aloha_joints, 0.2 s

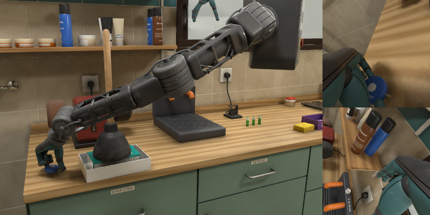R joints 19 130 22 132 126 -60 37, 360 -222 549, 0 0 -100, 98 22 0, 96, tips 15 -12 123, 21 106 124, 4 106 125, -13 107 122. L joints 44 51 -53 39 94 -35 -35, 614 590 16, 0 2 -100, -100 6 0, 28, tips 17 -17 107, 16 -76 108, 6 -45 63, -10 -43 56. Torso joints 503. Base. Camera -128 1208 450, 45 -86 -23, -89 -46 -1
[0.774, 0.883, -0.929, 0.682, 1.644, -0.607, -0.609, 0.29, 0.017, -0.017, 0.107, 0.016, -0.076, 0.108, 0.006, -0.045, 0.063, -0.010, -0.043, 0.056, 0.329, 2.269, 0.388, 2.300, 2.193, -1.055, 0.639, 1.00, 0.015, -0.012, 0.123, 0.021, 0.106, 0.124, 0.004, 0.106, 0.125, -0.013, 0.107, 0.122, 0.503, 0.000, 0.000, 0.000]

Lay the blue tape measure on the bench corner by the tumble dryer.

[0.773, 0.847, -0.908, 0.621, 1.662, -0.597, -0.668, 0.14, 0.017, -0.027, 0.105, 0.018, -0.066, 0.105, 0.006, -0.045, 0.063, -0.010, -0.043, 0.056, 0.329, 2.268, 0.388, 2.301, 2.193, -1.055, 0.640, 1.00, 0.015, -0.012, 0.123, 0.021, 0.106, 0.124, 0.004, 0.106, 0.125, -0.013, 0.107, 0.122, 0.503, 0.000, 0.000, 0.000]
